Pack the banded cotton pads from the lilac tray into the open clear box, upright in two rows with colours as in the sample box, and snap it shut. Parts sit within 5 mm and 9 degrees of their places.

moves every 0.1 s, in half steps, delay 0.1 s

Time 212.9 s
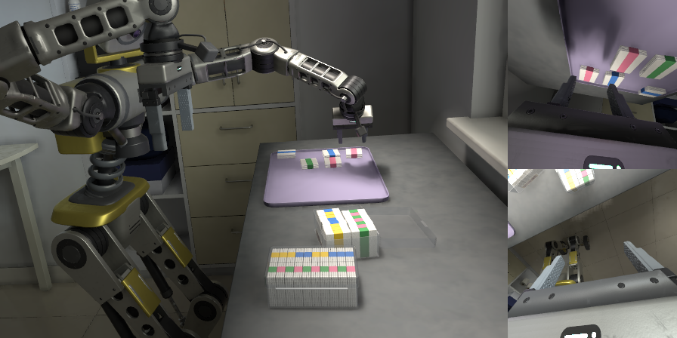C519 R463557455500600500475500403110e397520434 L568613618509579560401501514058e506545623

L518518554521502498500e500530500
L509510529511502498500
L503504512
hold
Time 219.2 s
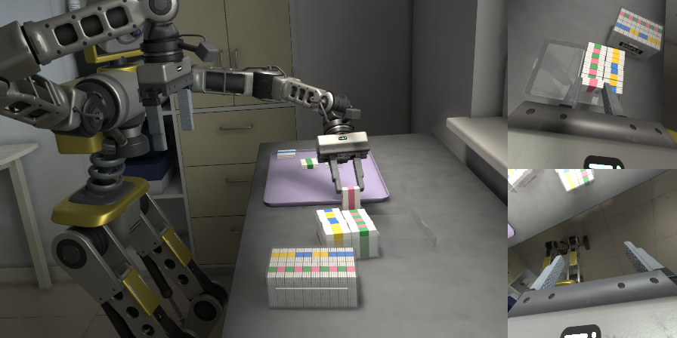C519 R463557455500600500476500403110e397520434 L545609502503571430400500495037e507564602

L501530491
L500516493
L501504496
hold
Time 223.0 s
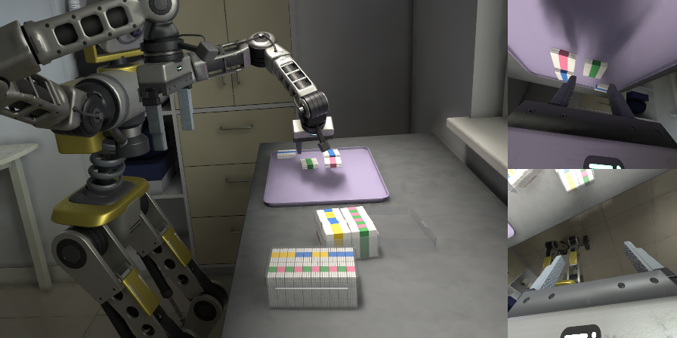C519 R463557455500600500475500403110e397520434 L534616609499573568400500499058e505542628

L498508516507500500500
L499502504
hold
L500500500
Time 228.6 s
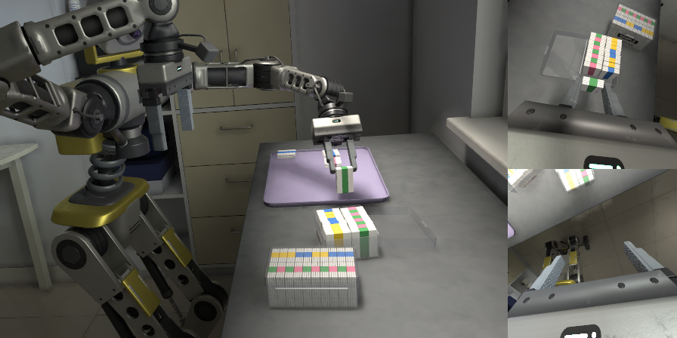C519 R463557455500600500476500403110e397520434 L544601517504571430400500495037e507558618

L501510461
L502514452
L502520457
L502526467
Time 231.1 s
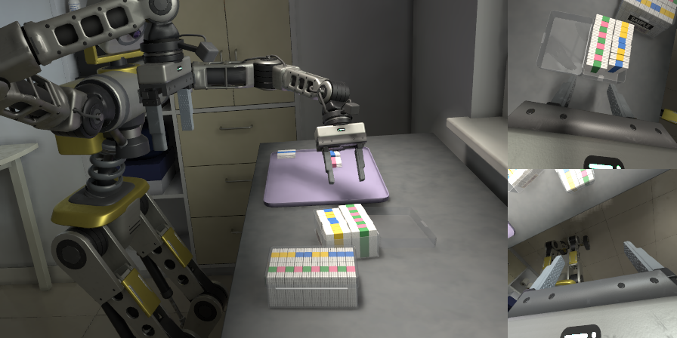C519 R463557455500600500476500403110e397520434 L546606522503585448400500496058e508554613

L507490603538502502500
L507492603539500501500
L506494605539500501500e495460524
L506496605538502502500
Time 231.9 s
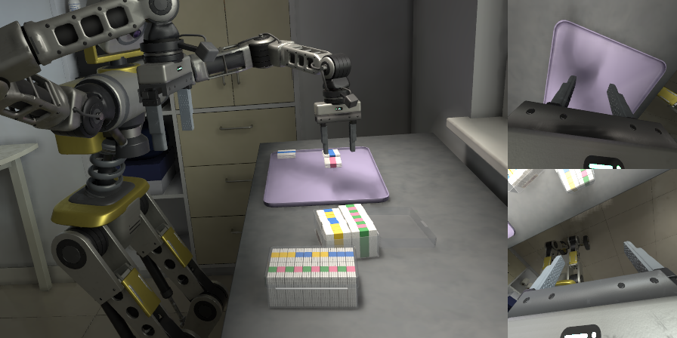C519 R463557455500600500475500403110e397520434 L549604567501600500400501497058e506541624

L506506591533500502500
L507508596534502500500
L505512602537502500500
L507516603539500501500
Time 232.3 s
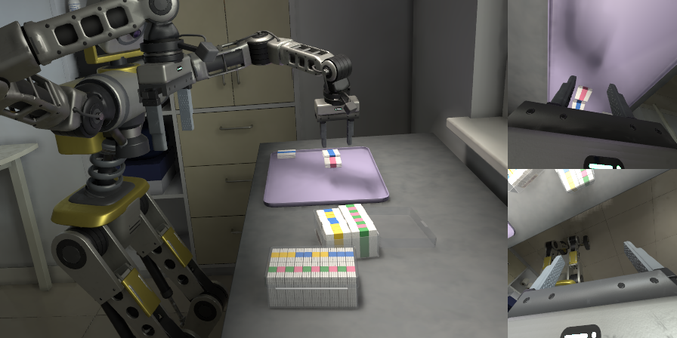C519 R463557455500600500476500403110e397520434 L550605588500597526400501498058e504540628

L508520602538500502500
L507524603538500502500e497504510
L506526605537500500500e497502510
L507528603537502500500
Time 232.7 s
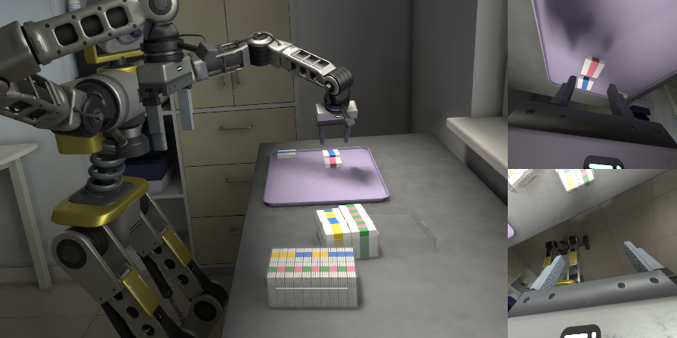C519 R463557455500600500476500403110e397520434 L552610611499585552400500498058e504541631

L507528593533502502500
L504526580529500501500
L504518557522500501500
L503510530512500501500
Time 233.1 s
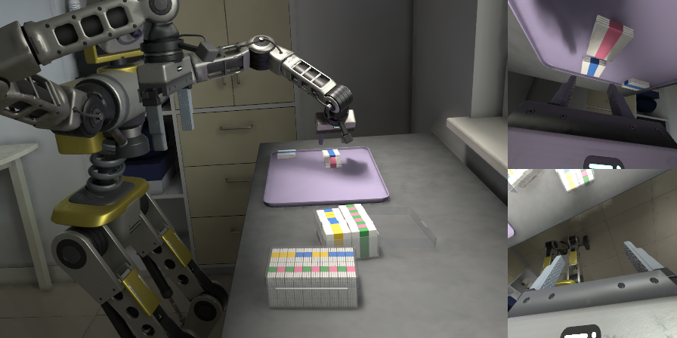C519 R463557455500600500476500403110e397520434 L553616629499572570400500498058e504544632

L500504510
L500500503501500498500
L500500500
hold
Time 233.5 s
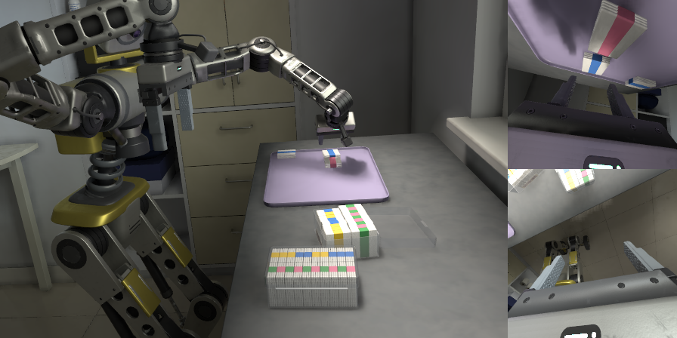C519 R463557455500600500475500403110e397520434 L553616630499570571400500498058e504545632

hold
L500508500
L498518499
L500532497
L501540498
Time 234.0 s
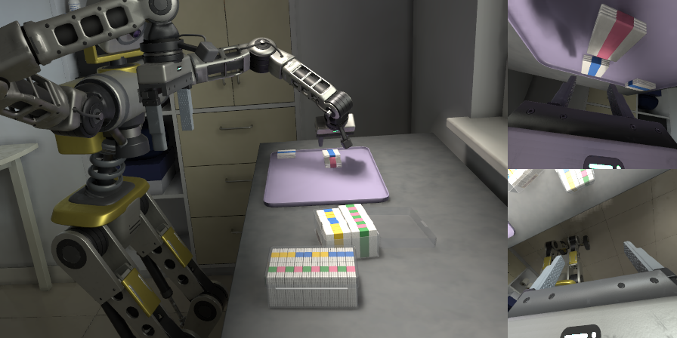C519 R463557455500600500476500403110e397520434 L553619630499571571400500498058e504547631

L500542500
L498536499499502502494
L498522499
L500510500500500500500
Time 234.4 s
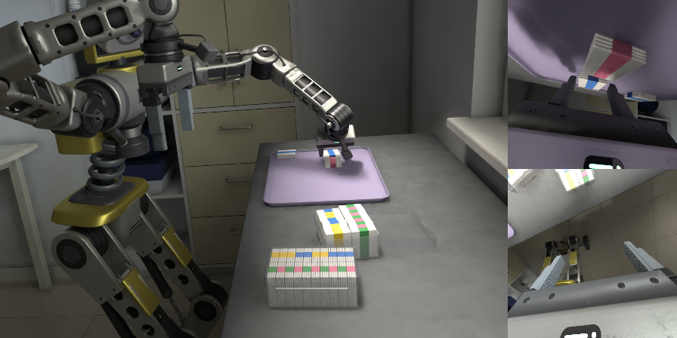C519 R463557455500600500476500403110e397520434 L553627630499571571400499499052e505551629

hold
L500502500
L500500500500500500484
hold
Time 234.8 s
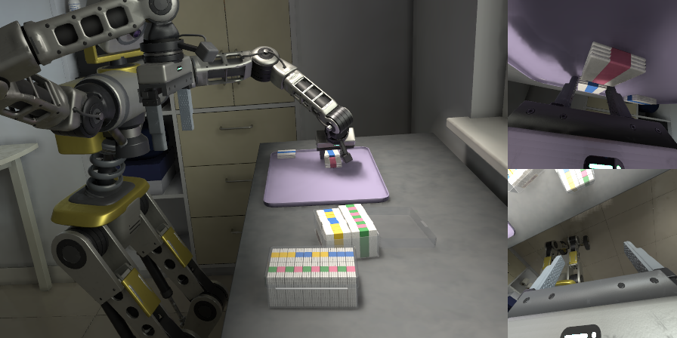C519 R463557455500600500476500403110e397520434 L553628630499571571400500499052e505552629

hold
hold
hold
hold
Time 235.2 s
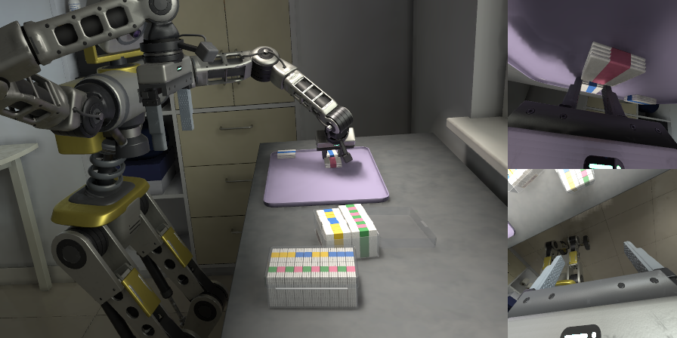C519 R463557455500600500476500403110e397520434 L553628630499571571400500499037e505552629

L500488500
L500470497
L498446489496500499500
L494430474488500499500
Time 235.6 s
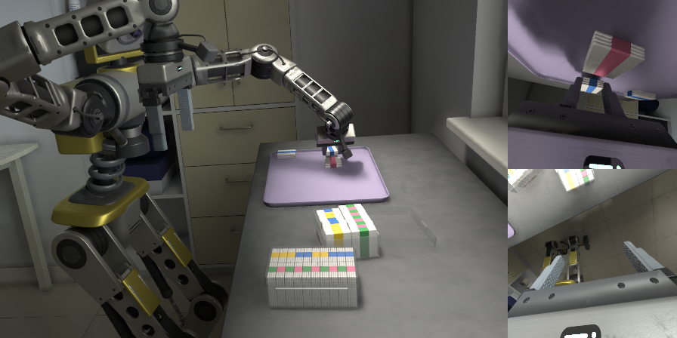C519 R463557455500600500475500403110e397520434 L553622629499571570400500499037e505548631

L490428446478500499500
L484436422468498499500
L484442410464498499500
L483448407463500500500
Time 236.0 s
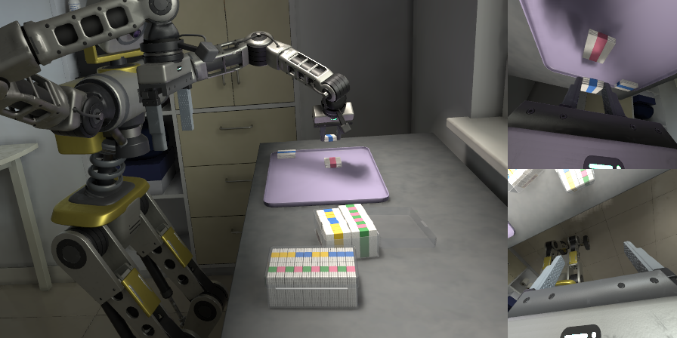C519 R463557455500600500475500403110e397520434 L550607613500585553400501498037e502539634

L482456406463500500500
L480464407463498500500
L482472408461498499500
L483480407461500499500
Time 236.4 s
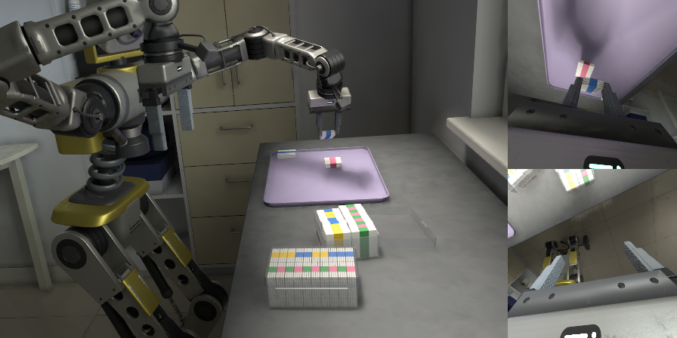C519 R463557455500600500475500403110e397520434 L546599593500596527400501498037e502536634

L483486407463500500500
L482492408464500499500
L483498414464498499500
L484500420466498500500
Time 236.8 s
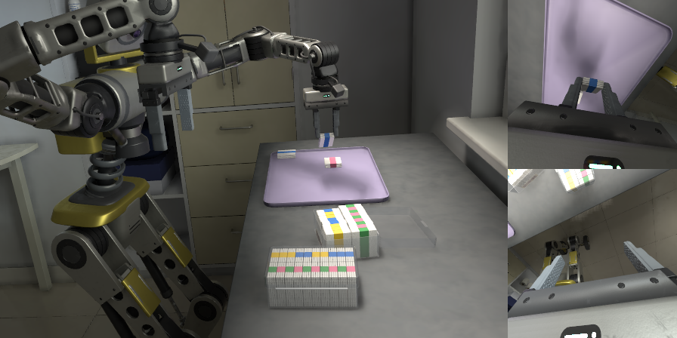C519 R463557455500600500476500403110e397520434 L542596572501600499400501497037e502538633

L485502415466500500500
L482504408464500499500
L482506406462500498500
L482506406461500499500e505522494
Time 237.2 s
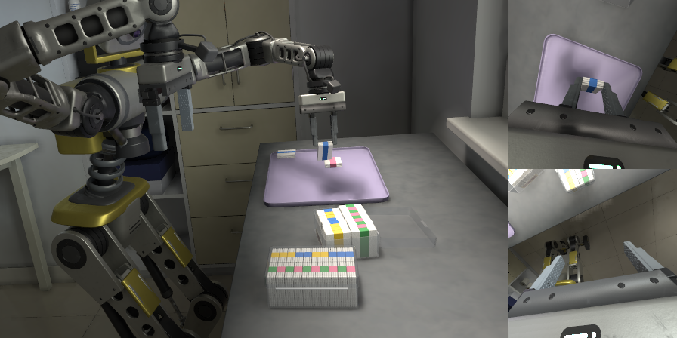C519 R463557455500600500476500403110e397520434 L538597553501596473400501497037e504543632

L480506407461500499500e507522487
L480506407461498499500
L483508407461498499500
L484510410462500498500
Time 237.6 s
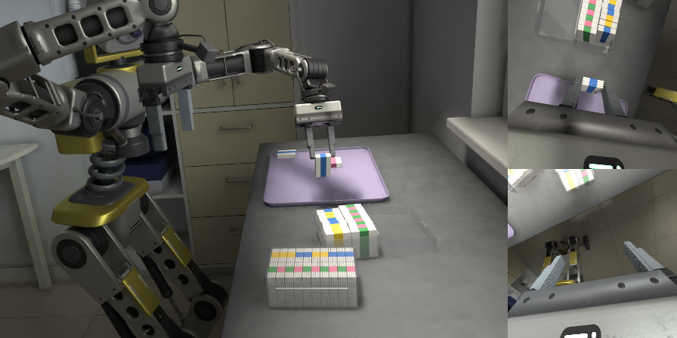C519 R463557455500600500475500403110e397520434 L534599532502584446400500496037e505549628

L484510420467500498500
L486508433473500500500
L493504458483500500500
L497502480491500499500
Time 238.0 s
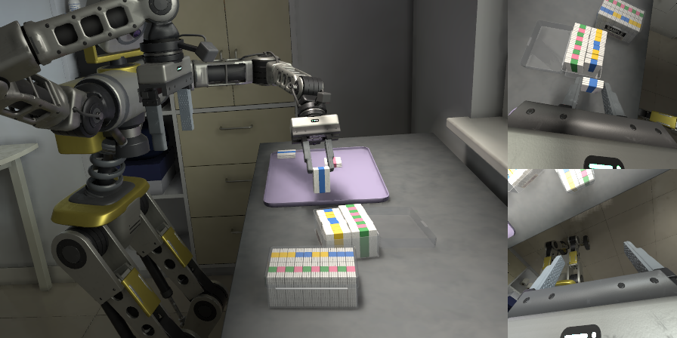C519 R463557455500600500475500403110e397520434 L531600518502572430400499496037e506556624

hold
hold
hold
hold
L501504488
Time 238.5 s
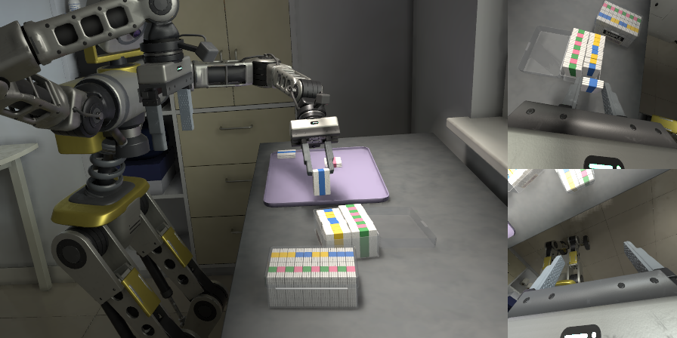C519 R463557455500600500476500403110e397520434 L531600517503571429400500496037e506557624

L503508472
L503514455
L501516447
L502524457
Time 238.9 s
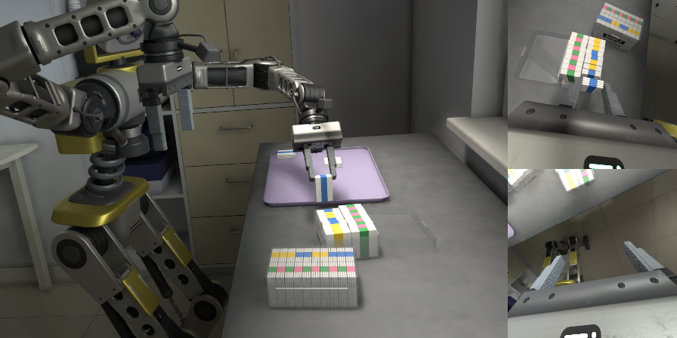C519 R463557455500600500475500403110e397520434 L532603508502571429400500496037e507558615

L501532474
L501540486
L500542490
L501530491
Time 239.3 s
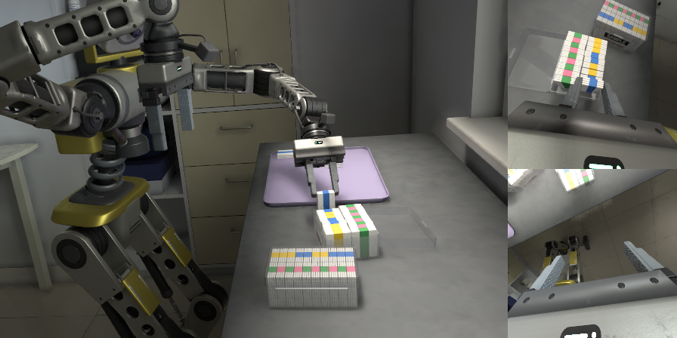C519 R463557455500600500476500403110e397520434 L532611504503571429400500496037e507563610

L500518493
hold
hold
hold
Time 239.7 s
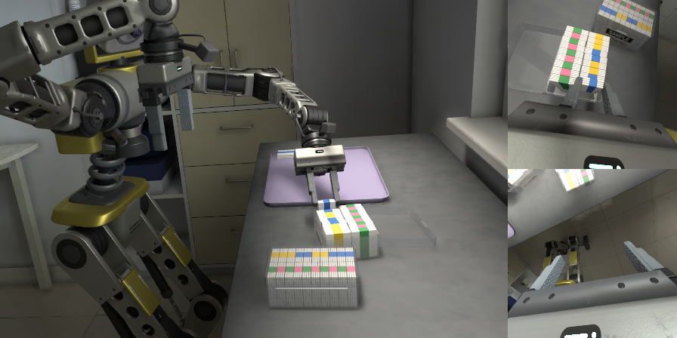C519 R463557455500600500476500403110e397520434 L532613503503571429400500496037e507564609

hold
L500500500500498500521
hold
hold
hold
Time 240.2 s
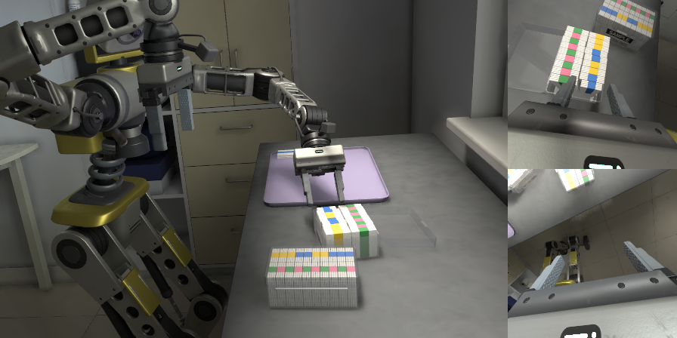C519 R463557455500600500475500403110e397520434 L532613503503571429400500495058e507564609

L500498500
L500488500
L502476504503500500500
L504464522510502500500
L507462545519502501500
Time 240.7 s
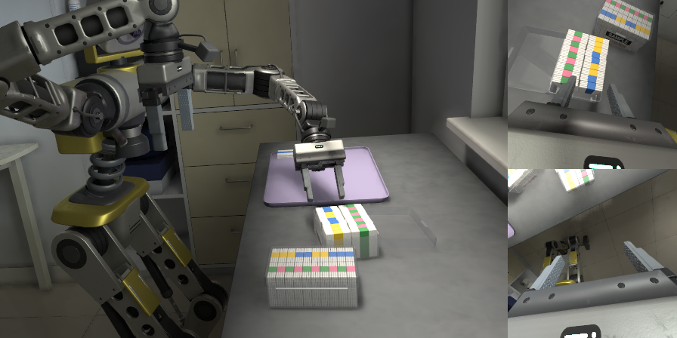C519 R463557455500600500475500403110e397520434 L532610504503572431400500495058e507562610

L512472565527502500500e502446524
L513488578534502500500e501450523
L515494585537502500500
L514496587537502500500
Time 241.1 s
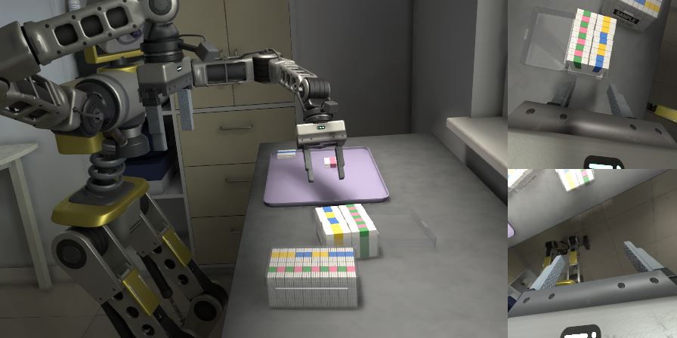C519 R463557455500600500476500403110e397520434 L535604521503587451400501497058e508550615

L514498587537502500500
L514498587537504500500
L517498586537502500500
L515498585537502500500
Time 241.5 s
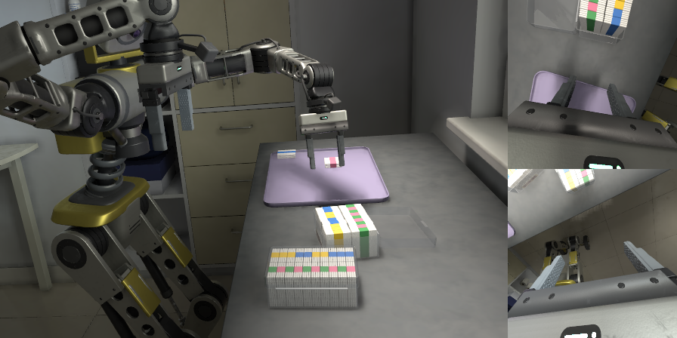C519 R463557455500600500475500403110e397520434 L538604540502597477400502499058e507544618

L514498584536502498500
L515500582534502500500
L514502579534502500500
L513504578534502500500e497482500
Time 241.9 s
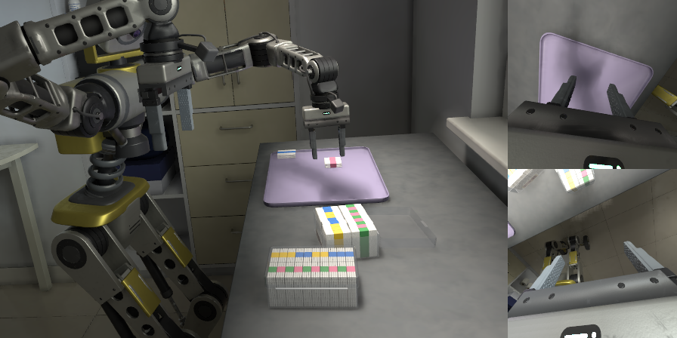C519 R463557455500600500476500403110e397520434 L542604559502600503400502502058e506540620

L513506581534502500500e497482500
L515510582536502498500
L515514585537502500500
L515518585537502500500
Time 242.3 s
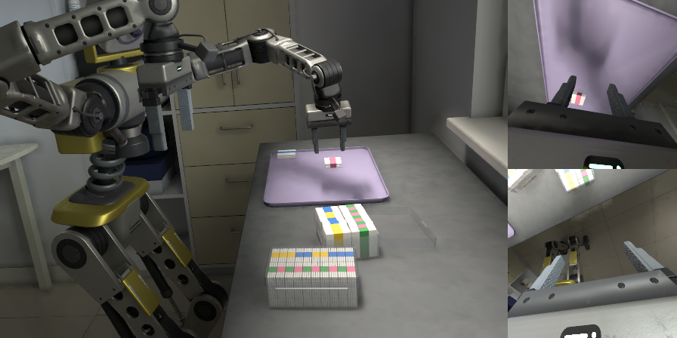C519 R463557455500600500476500403110e397520434 L545606577503596529400502504058e506538621

L515522585537502500500
L514524587537504500500
L514528587537504500500
L514528584536502498500
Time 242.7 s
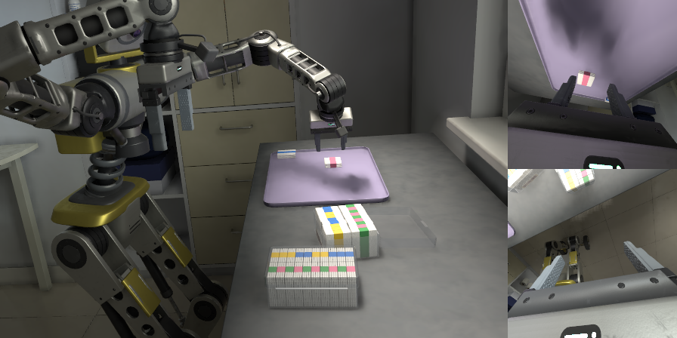C519 R463557455500600500476500403110e397520434 L548611596504584555400501507058e506540621

L514526574531502498500
L511524560526502499500
L506516539517500500500
L503508520509500501500
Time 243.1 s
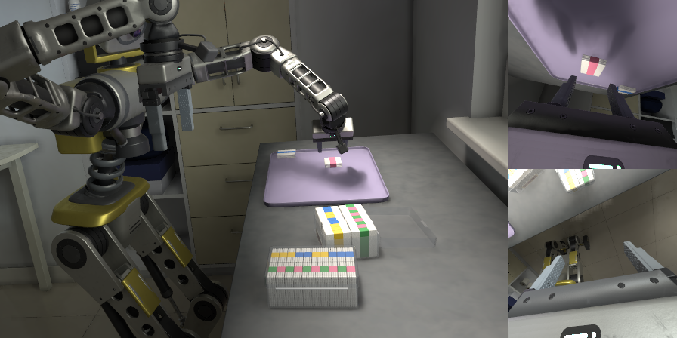C519 R463557455500600500475500403110e397520434 L550616609505572570400500507058e507544620

hold
hold
hold
L501508498
L501518498500500497500
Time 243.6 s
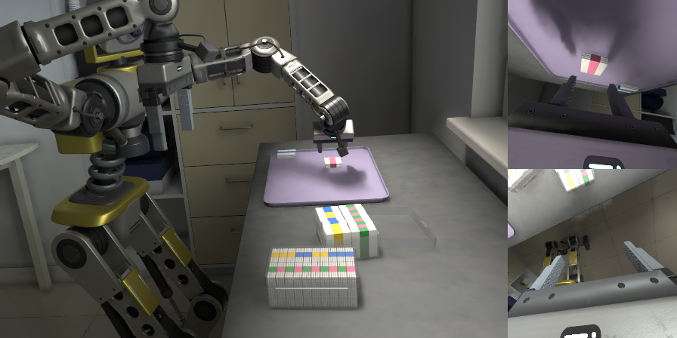C519 R463557455500600500476500403110e397520434 L551617610505571571400500508058e507545620

L503532500
L503540500
L503540500
L500534500500500500494
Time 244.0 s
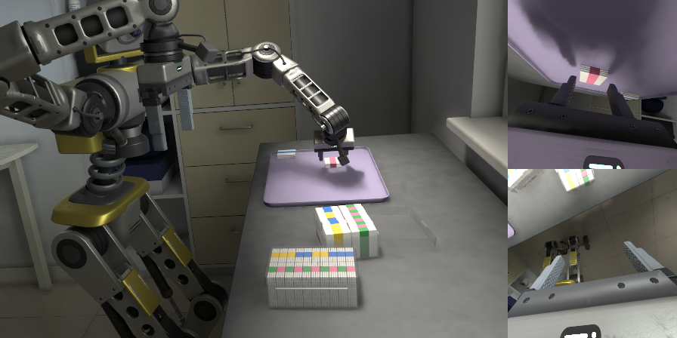C519 R463557455500600500476500403110e397520434 L551625610506571571400501507058e507549618

L500522500
L500510500
hold
L500502500
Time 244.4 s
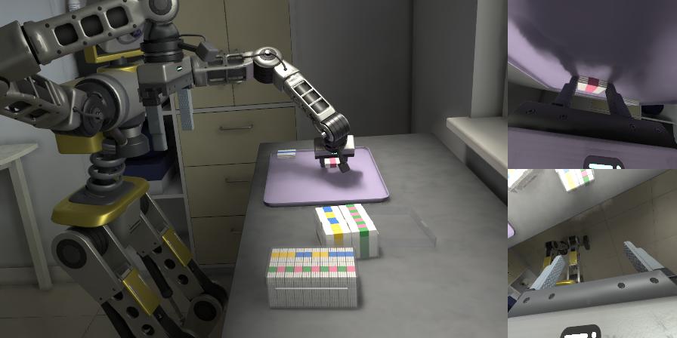C519 R463557455500600500476500403110e397520434 L551628610506571571400501507052e508551617

L500500500500500500484
L500500500
hold
hold
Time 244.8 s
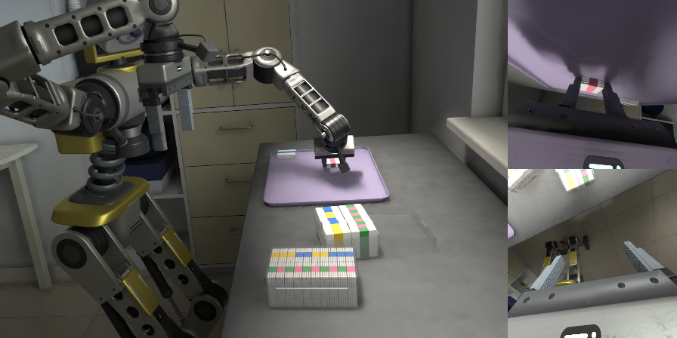C519 R463557455500600500476500403110e397520434 L551628610506571571400501507038e508551617

hold
hold
L500488500
L500472497
L500446490494500501500
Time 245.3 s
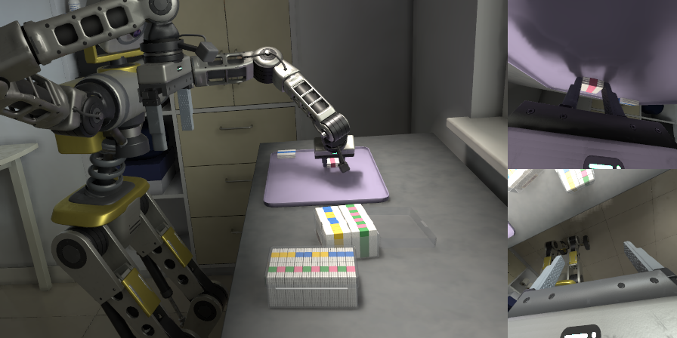C519 R463557455500600500476500403110e397520434 L551626610506570571400501507037e507550618

L498428479487500501500
L496426458478500499500
L494436439470498501500
L494442429464496502500e491462509
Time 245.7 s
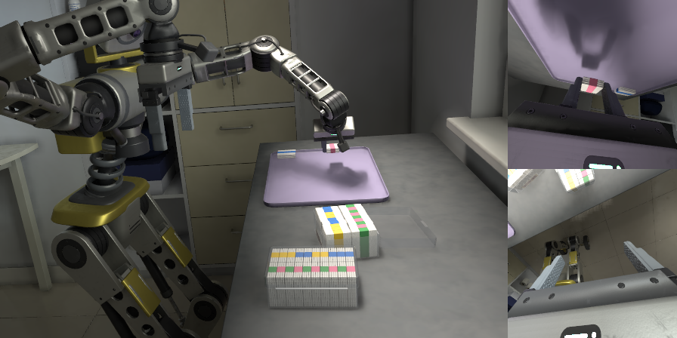C519 R463557455500600500475500403110e397520434 L550612603506579561400502507037e506540622

L495448428463498500500
L495456428463498500500
L493464428462498502500
L495472428463498500500
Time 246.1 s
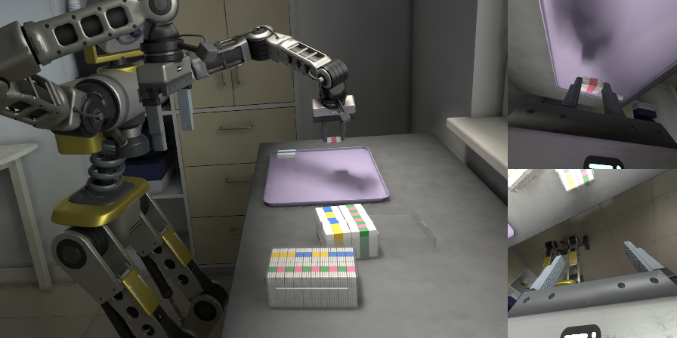C519 R463557455500600500476500403110e397520434 L549601587504593537400503505037e505535624

L495478428463498500500
L494486427463498500500
L494492429463498500500
L495498432464498502500
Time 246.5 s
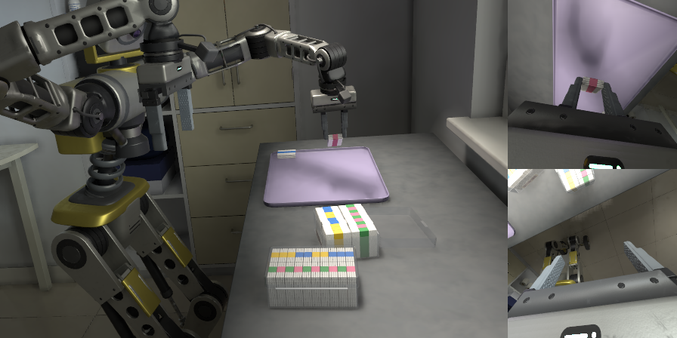C519 R463557455500600500475500403110e397520434 L548596571504599509400504503037e505536625

L495500432464498502500
L495502432464498502500
L494504429464498502500
L494504427463498500500
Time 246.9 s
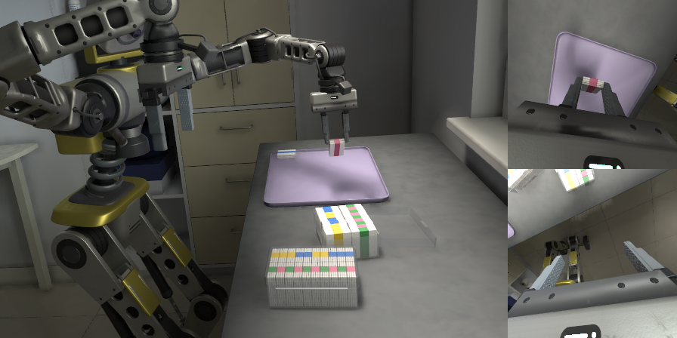C519 R463557455500600500476500403110e397520434 L547596556503598482400503500037e505541625

L494506427463498500500e502524504
L494508429463498500500e503522500
L495508428463498500500e502534501
L494508427463498500500e503538495
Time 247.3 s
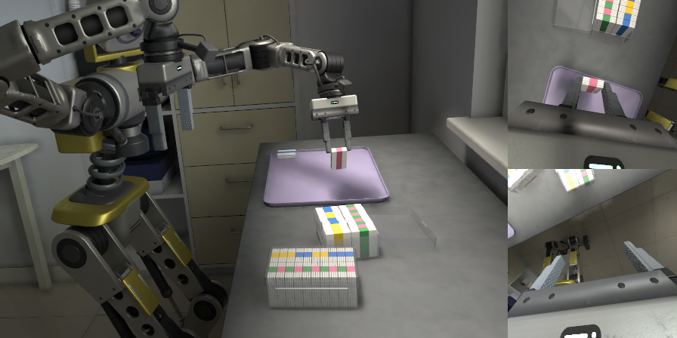C519 R463557455500600500475500403110e397520434 L545598539503590456400502498037e506547625

L494508429463498500500
L494510437466498500500
L497506446470498501500
L498504464480498500500
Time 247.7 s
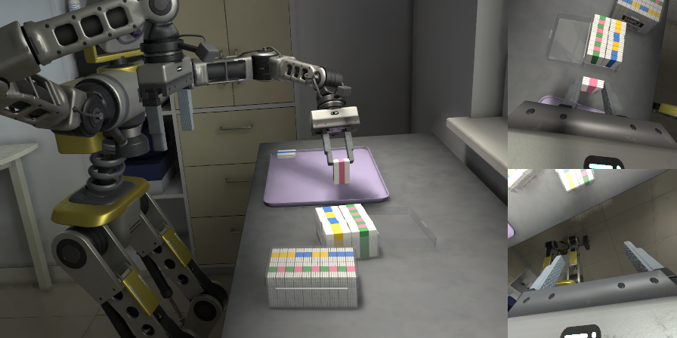C519 R463557455500600500475500403110e397520434 L544600525503575434400501496037e506555623

L499504484
L499500494498500499500
hold
L500500500
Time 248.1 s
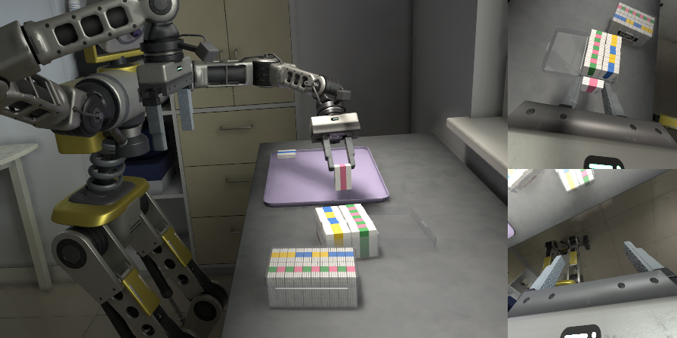C519 R463557455500600500476500403110e397520434 L544600521504571429400501495037e507557623

hold
L500502500
L500504490
L502506477
L502508460499500502500
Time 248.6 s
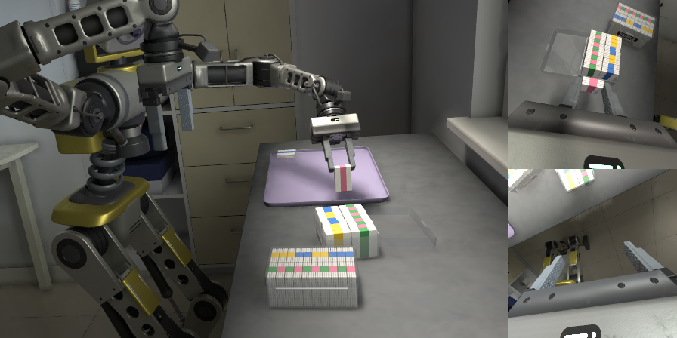C519 R463557455500600500476500403110e397520434 L544601519504571429400501495037e507557620

L503512448
L502514452
L501514464
L502514480
